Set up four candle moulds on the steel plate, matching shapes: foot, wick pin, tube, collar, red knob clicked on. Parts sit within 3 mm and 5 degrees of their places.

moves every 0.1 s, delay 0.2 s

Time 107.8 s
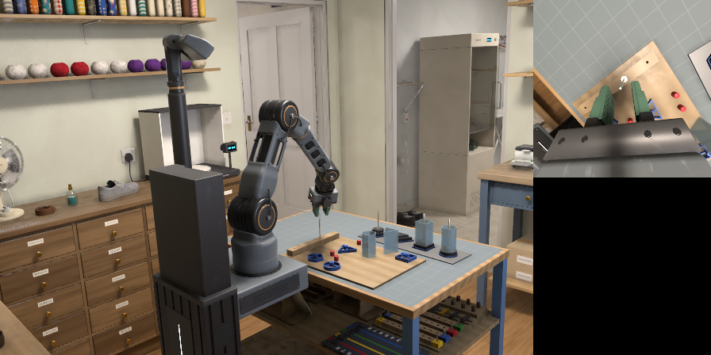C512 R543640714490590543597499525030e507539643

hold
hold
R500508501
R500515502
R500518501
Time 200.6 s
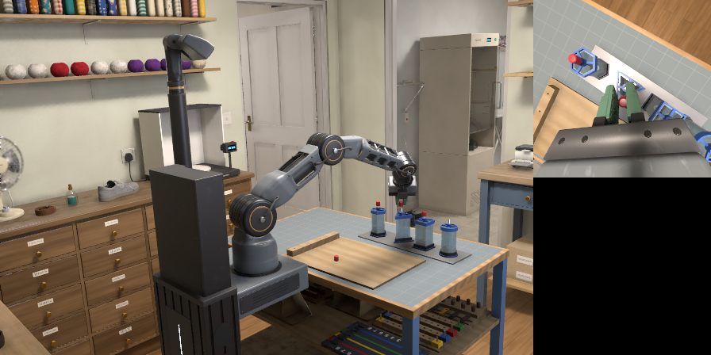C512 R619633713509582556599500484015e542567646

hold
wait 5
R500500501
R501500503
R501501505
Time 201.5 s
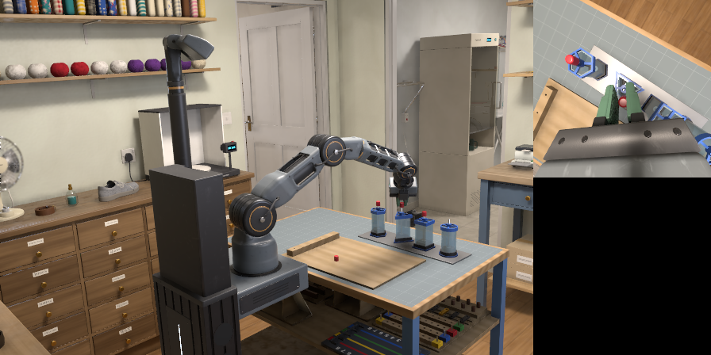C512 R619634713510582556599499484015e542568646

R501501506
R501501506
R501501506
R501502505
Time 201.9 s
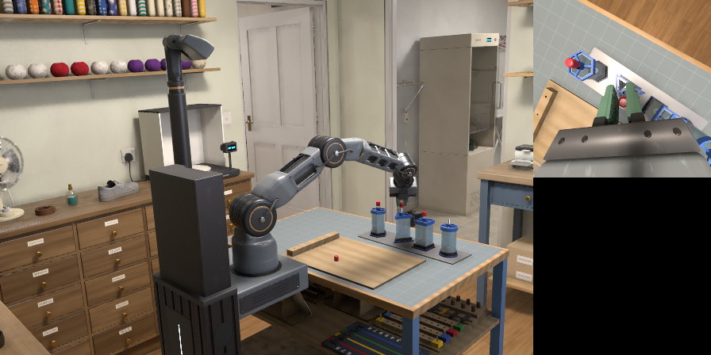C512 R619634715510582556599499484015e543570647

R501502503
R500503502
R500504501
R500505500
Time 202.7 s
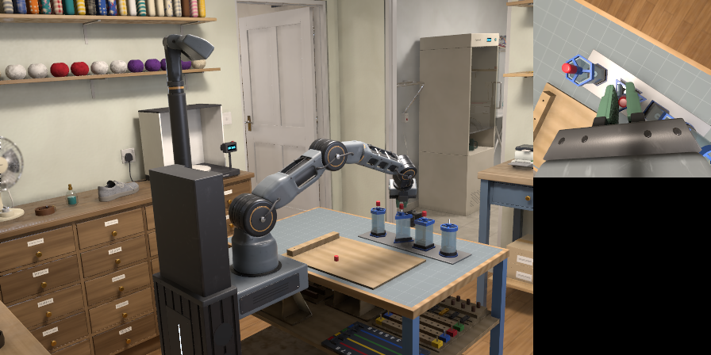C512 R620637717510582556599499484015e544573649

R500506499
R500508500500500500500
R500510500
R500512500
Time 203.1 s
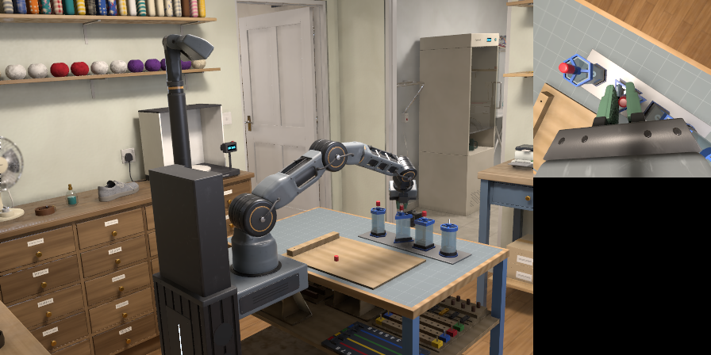C512 R620638717510582557599499484015e544573649

R500514500
R500516501
R501501501
R500501501499500501500
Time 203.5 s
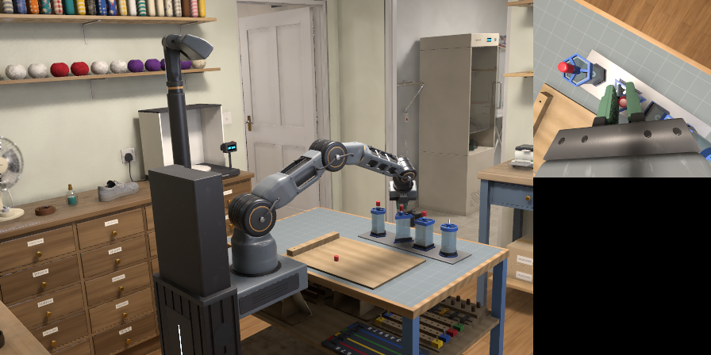C512 R620638717511581557599498484015e544573649

hold
hold
hold
hold
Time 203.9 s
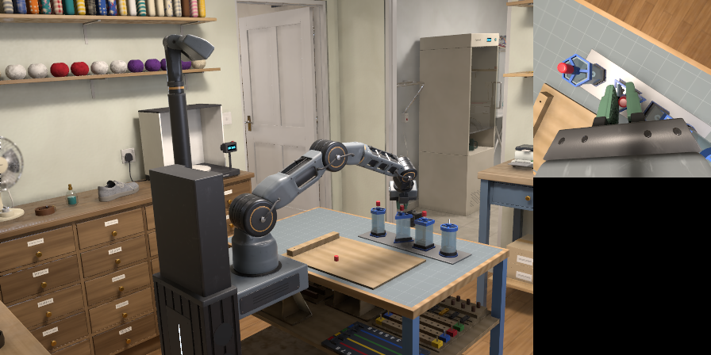C512 R620638717510582557599499484015e544573649

R499497500
R499494500
R500494500
R500498500
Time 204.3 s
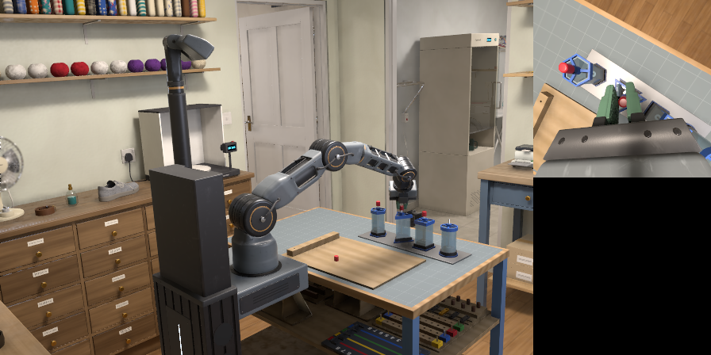C512 R620638717510582557599499484015e544573649

R500504500
R500509500
R500512500
R500513500
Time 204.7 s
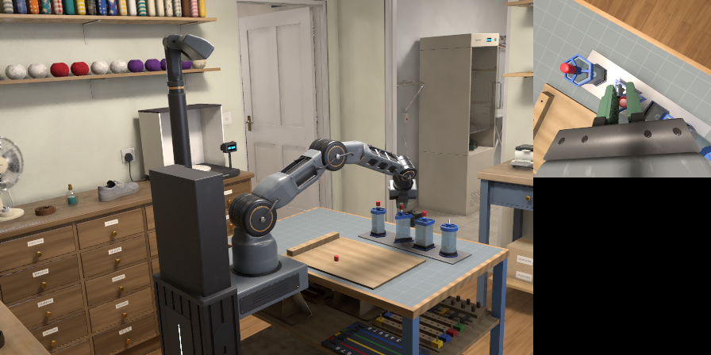C512 R620638717510582557599499484015e544572649

R500516500
R500517500
R500510500
R500502501498500501510
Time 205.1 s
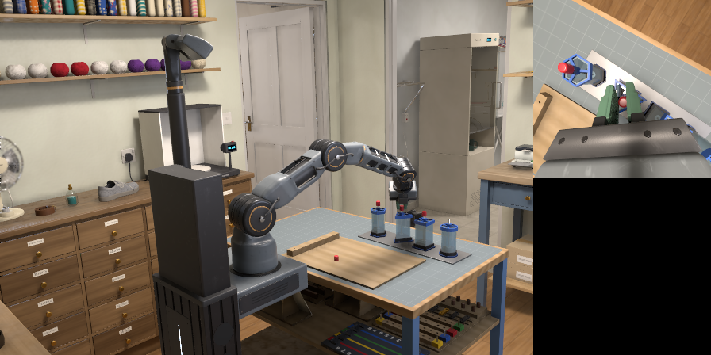C512 R620638717511581558599498484015e544573649

R500500501
hold
hold
hold
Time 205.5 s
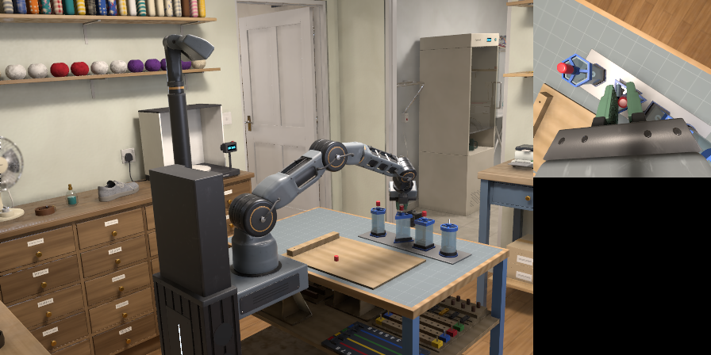C512 R620639717510582557599499484021e544573649

hold
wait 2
R499490499
R497481498500499500503
R488479493500498500500
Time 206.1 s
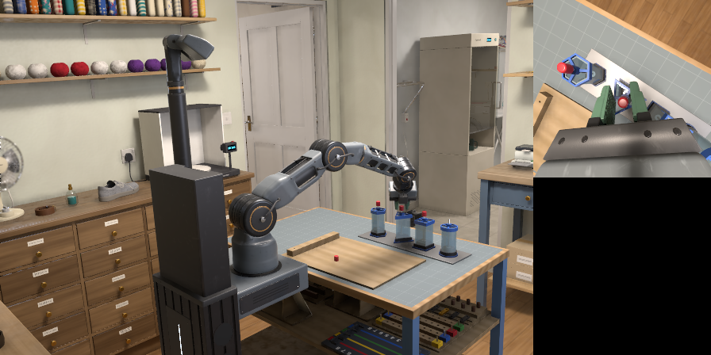C512 R620638717510582556599499484026e544573649

R478485486500497501500
R467493479500495501500
R460500475500493500500
R456506473500492500500
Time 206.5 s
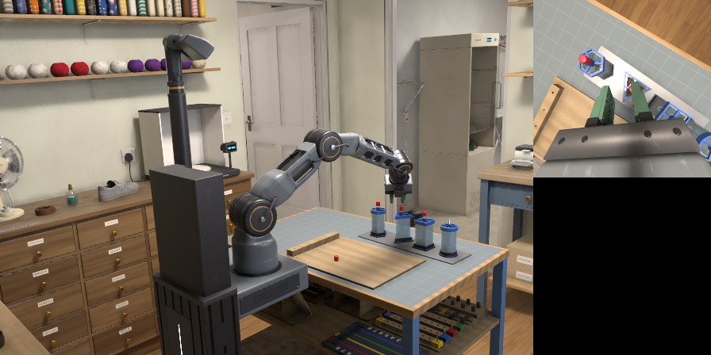C512 R613631713508582557599499487029e540565646

R455510472500492500500
R455513472500492501500
R455514472500492501500
R457515473499493500500
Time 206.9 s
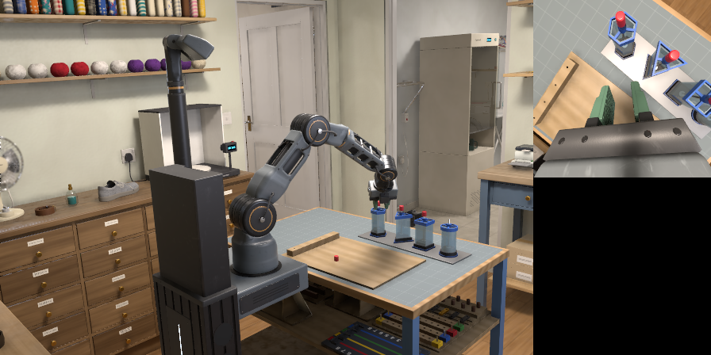C512 R595634702502582558600499498029e530551639

R457516473499492500500
R457517473500492501500
R457519473500492501500
R458521474500492501500
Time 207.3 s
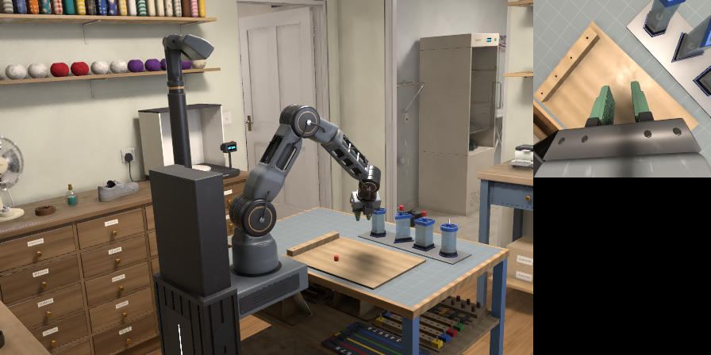C512 R576640690496582557600499509029e522543634

R459524475499492500500
R464527477499493500500
R469528480500494500500
R480526487500496501500
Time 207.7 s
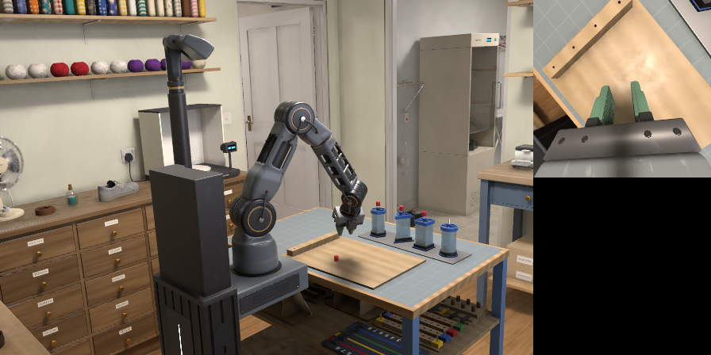C512 R559649679489582556598499520029e518540631

R490522493
R496514497
R499507499
hold
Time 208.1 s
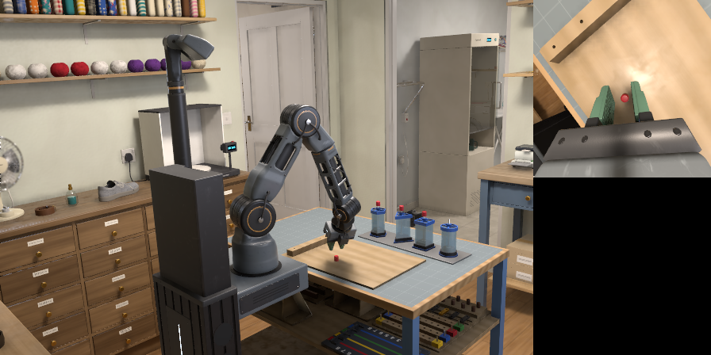C512 R551660674486582555597500525029e522542631

hold
hold
R501507500500499499500
R502515501
R502518501
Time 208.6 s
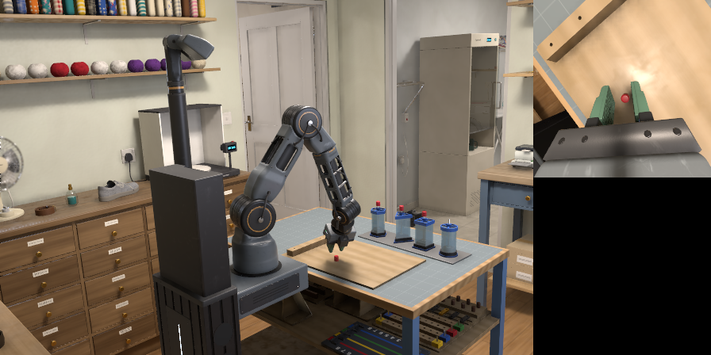C512 R551661674486582555597500525029e523543632

R501514500
R500508499
R500504500
hold
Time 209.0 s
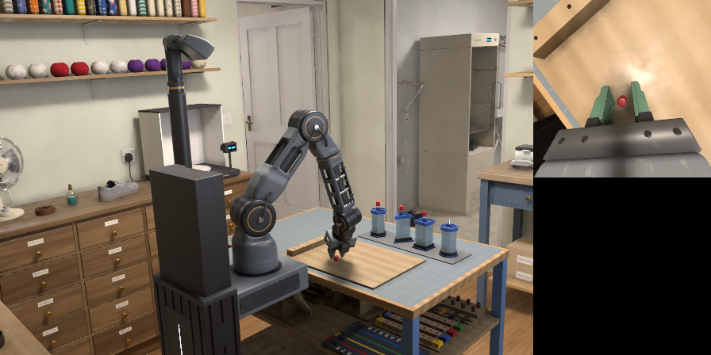C512 R552667675486582555597499526029e528547634

hold
hold
R500500500500500500471
hold
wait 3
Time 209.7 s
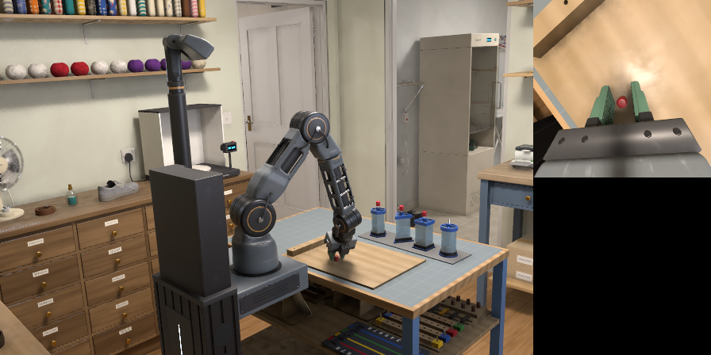C512 R552668675486582555597499526029e529548634

hold
hold
hold
hold
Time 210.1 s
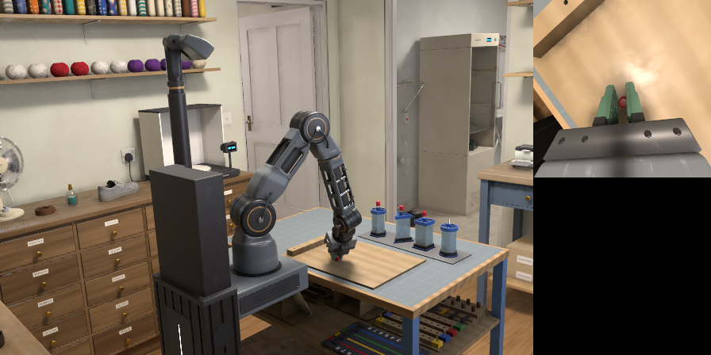C512 R552668675486582555597499526015e529548634

hold
R502489500500501500500
R507477500500503500500
R521470500500508500500
R536469500501513500500
R548471500500517500500
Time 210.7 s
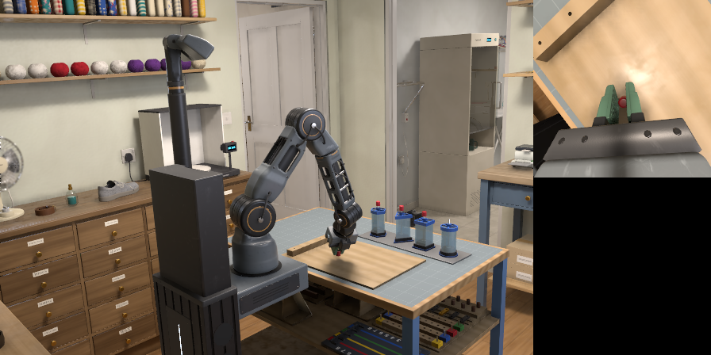C512 R554662675488582556597499522015e526545633

R552473500500519500500
R554477500500519500500
R554480500500518500500
R555481499500518500500
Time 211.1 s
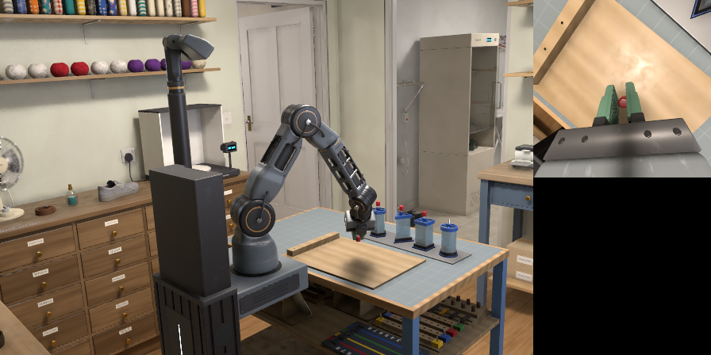C512 R574650674502582557600499497015e522542629

R555482500500517500500
R556483499500517500500
R556484499500517499500
R556484499500517499500
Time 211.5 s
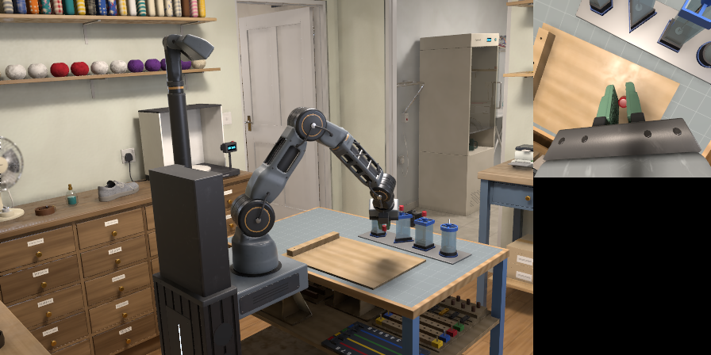C512 R601641674518582554595500469015e528546628

R555485500500516500500
R556486499500516500500
R556488499500516499500
R555491499500515499500
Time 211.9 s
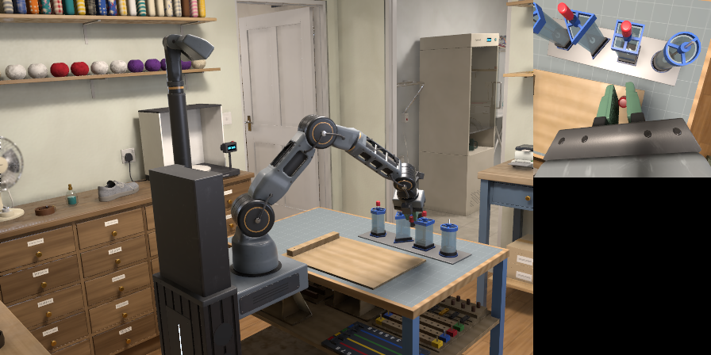C512 R622635673529582549586500450015e534551629

R552494499500514499500
R541501499500511500500
R527507500500507500500
R514508501500504499500
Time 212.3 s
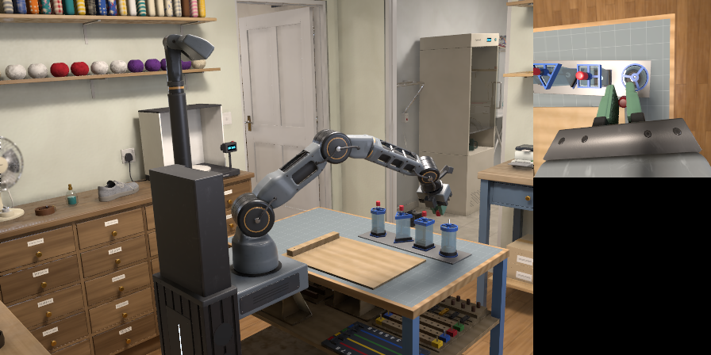C512 R644631673539582542574499433015e545563631

R504506501
hold
hold
R500500500
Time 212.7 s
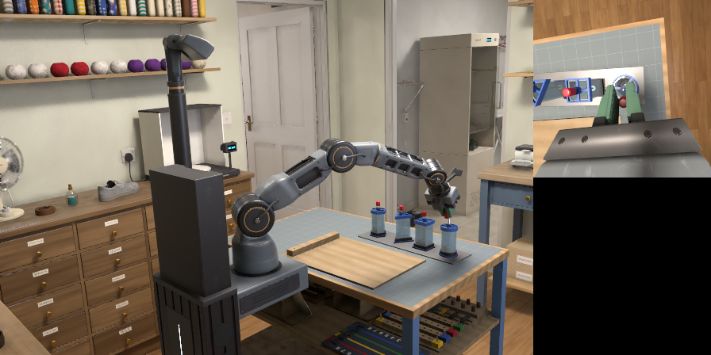C512 R649634673542582540570499429015e549570632

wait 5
R501500501
R502500502
R504501504
R504501504
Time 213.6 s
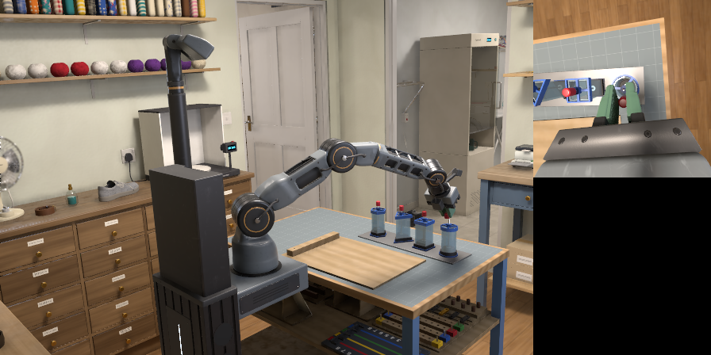C512 R650634673542582540570499429015e549570632

R504501504
R504501504
R504502504
R503503502
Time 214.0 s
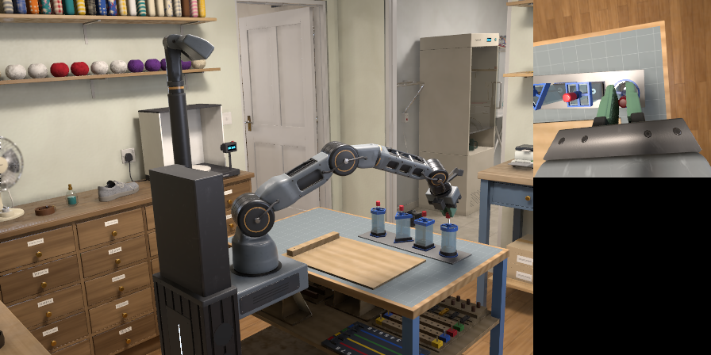C512 R651634674542582540570499429015e550573633

R502502501
R501504500
R500505500
R500506500
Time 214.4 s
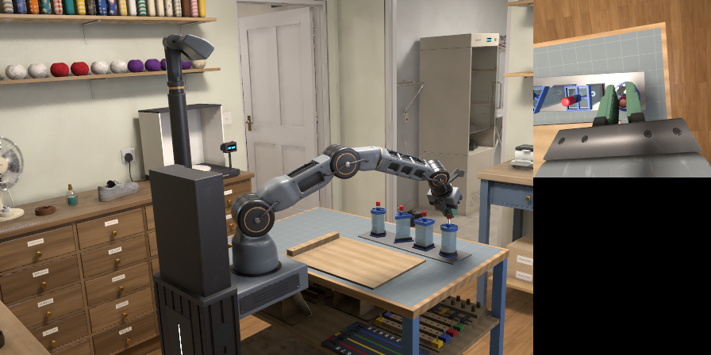C512 R652635675542582540570499429015e552575633

R500505500
R500505500
R500505500
R500506500
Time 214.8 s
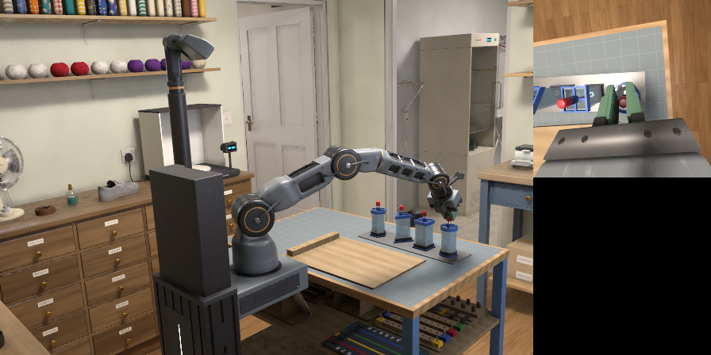C512 R652638675542582540570499429015e552576633

R500509500
R500511500
R500513500
R500514500
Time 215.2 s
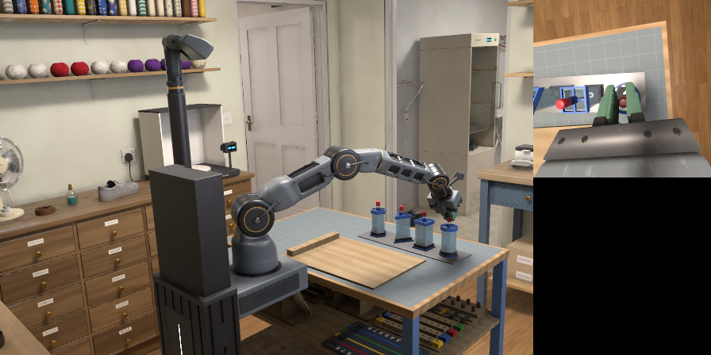C512 R652638675542581540570499429015e552577633

R500517501
R501501501500500501500
hold
hold
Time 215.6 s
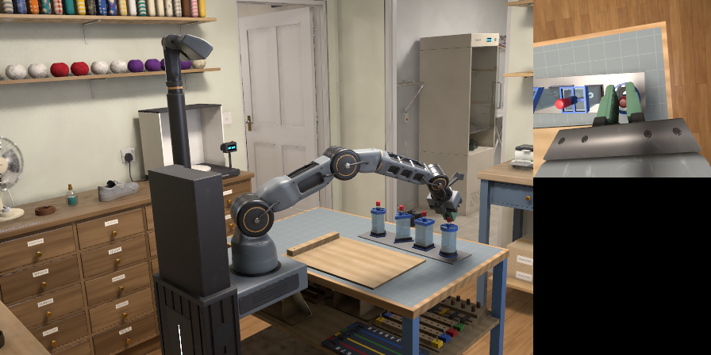C512 R652638675542581540570499429015e552577633

hold
R500501500
hold
hold
R499497500
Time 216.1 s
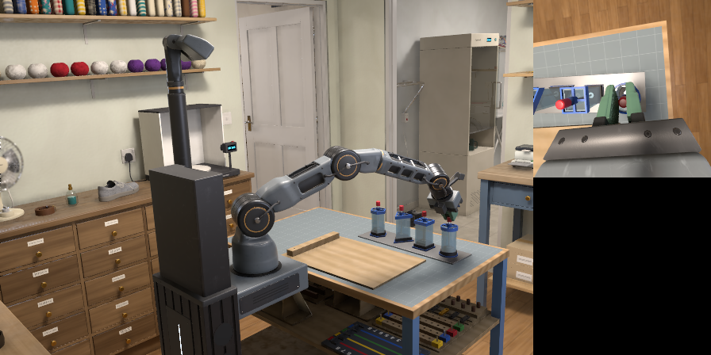C512 R653638675542581540570499429015e552577633

R499494500
hold
R500499500
R500505500500500501500
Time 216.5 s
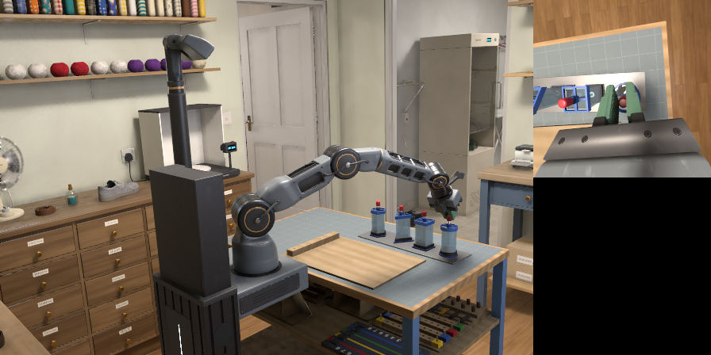C512 R652637675542581540570499429015e552576633

R500509500
R500512500
R500513500
R500517500
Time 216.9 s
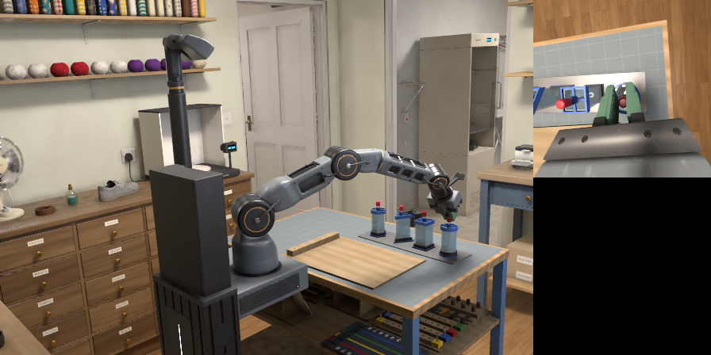C512 R652638675542581540570499429015e552577633

hold
R500510500
R500503501499500502511
R500502501
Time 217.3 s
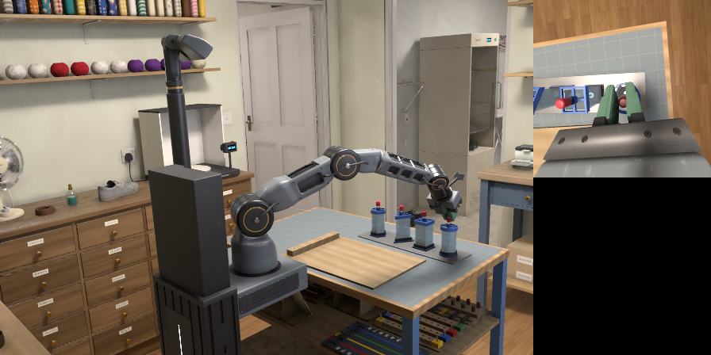C512 R652638675543581541570499429015e552577633

hold
hold
hold
hold
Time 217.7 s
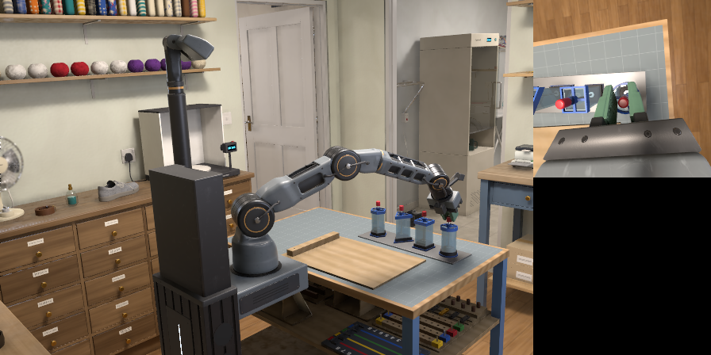C512 R652639675541582540570500429025e552577633

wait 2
R500489500
R499477499500500500540
R492467496500500499540
R482465492500500500540
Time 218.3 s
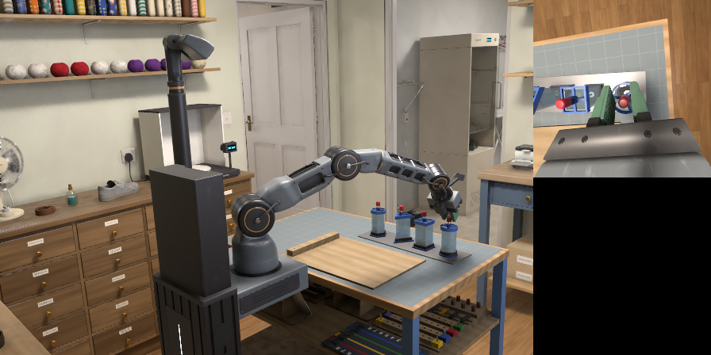C512 R652637676541582540570500429026e552576633

R472465488500499500540
R464468485500499500540
R458472482500500500540
R456476482499500501540
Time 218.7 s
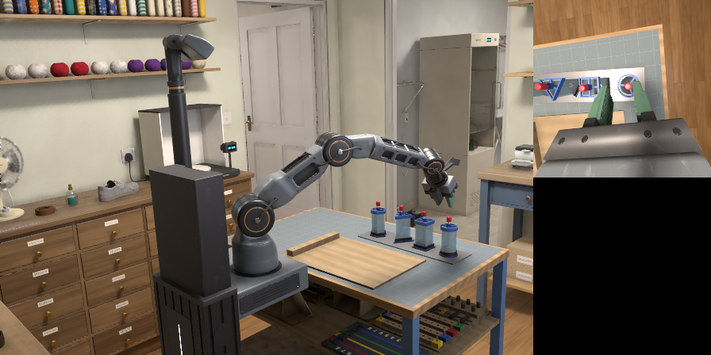C512 R646623672542581541571499429037e545563631

R455479481500500501539
R455481481
R455482480
R455484481
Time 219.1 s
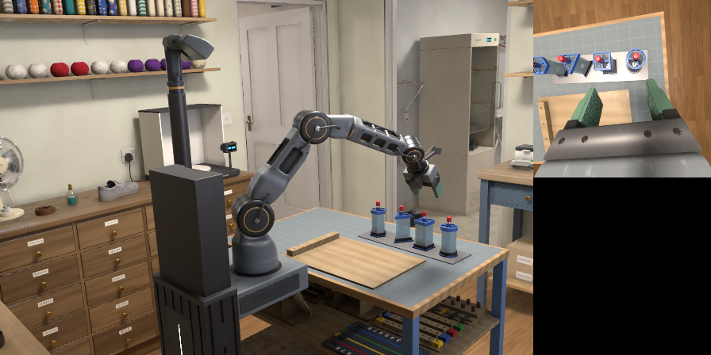C512 R627612665542581541571499429073e528545625

R456488482
R459492482
R468499486
R479506491
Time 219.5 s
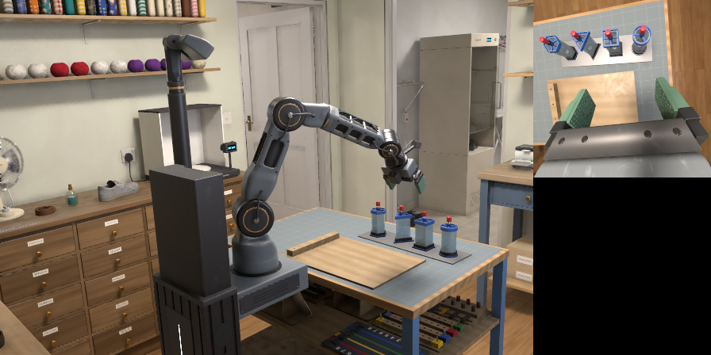C512 R608605657542581541570499429094e509535620

R490508496
R497505499
R500502500
hold
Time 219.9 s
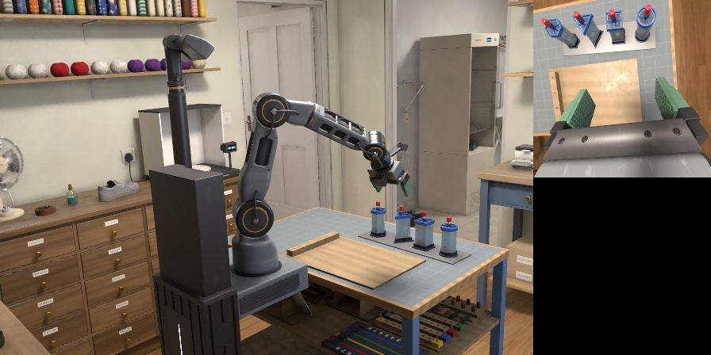C512 R598606652542581541571499429094e500532618

hold
hold
hold
hold
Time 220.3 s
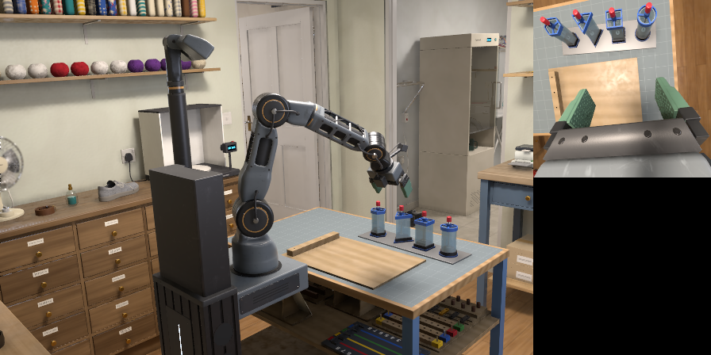C512 R598606652541582541571500429094e500532618

hold
hold
hold
hold
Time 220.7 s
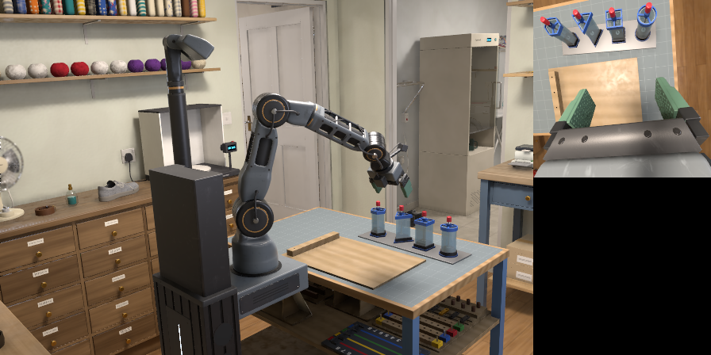C512 R598606652541582541571500429094e500532618

hold
hold
hold
hold
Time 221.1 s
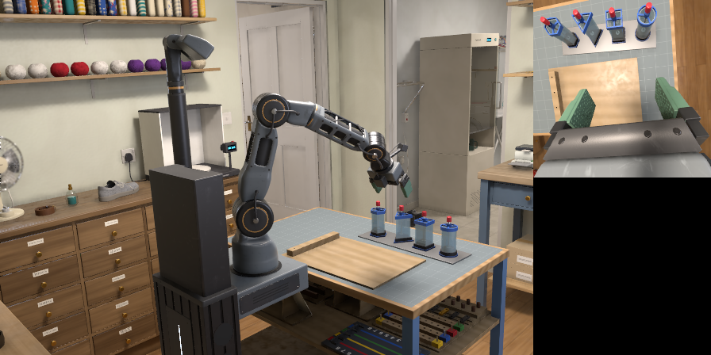C512 R598606652541582541571500429094e500532618

done
